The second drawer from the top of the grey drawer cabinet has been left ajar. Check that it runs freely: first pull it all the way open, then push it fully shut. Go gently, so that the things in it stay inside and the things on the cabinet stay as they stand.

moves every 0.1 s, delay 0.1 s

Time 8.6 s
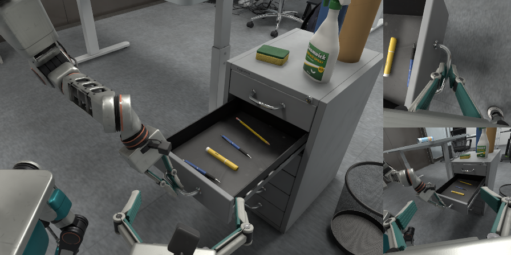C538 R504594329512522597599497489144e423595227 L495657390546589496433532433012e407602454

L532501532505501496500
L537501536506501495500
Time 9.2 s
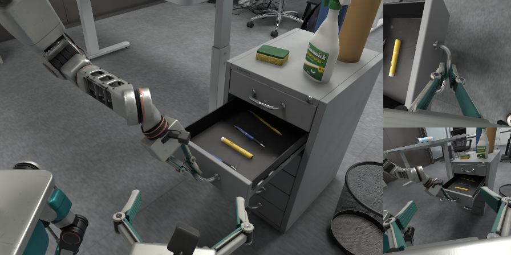C538 R504593329512522597599497489144e423595227 L509657404551586502435540435012e414598460

L542500541506500493500
L541500540506500493500
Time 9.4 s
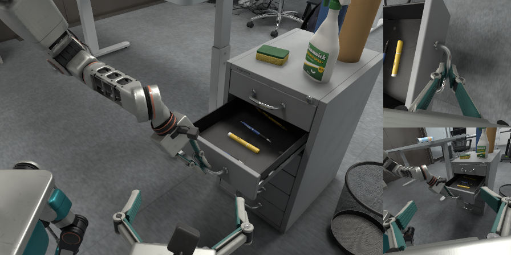C538 R504594329512522597599497489144e423595227 L516657411553585505436544437012e417596462

L540500539506501494500
L539500539506501494500
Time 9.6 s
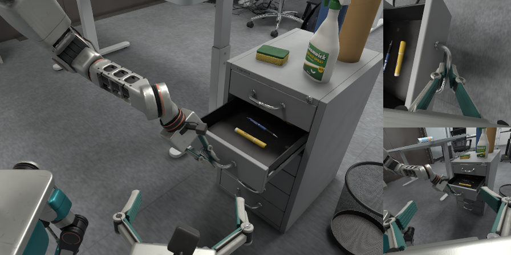C538 R504594329512522597599497489144e423595227 L520657415555583507437547438012e419595464

L539500539506501494500
L539499539506501494500
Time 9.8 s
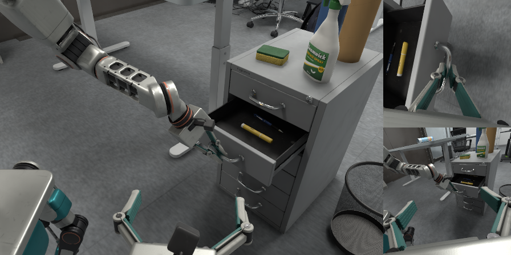C538 R504593329512522597599497489144e423595227 L528657423559580510439551439012e422593466

L539499538506500494500
L539499538506500494500
